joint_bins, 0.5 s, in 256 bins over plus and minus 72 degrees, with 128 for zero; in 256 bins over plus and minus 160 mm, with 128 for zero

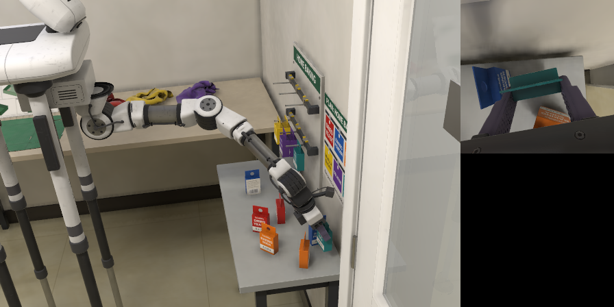R joints 4 93 120 60 -81 -59 101, 896 -315 107, 44 5 -90, 12 -99 0, 55. Torso joints 675. Base. Camera 506 -1520 1093, 9 87 -48, 99 -14 -7

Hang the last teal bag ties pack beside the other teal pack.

107 148 122 162 124 125 126 121 128 128 128 128
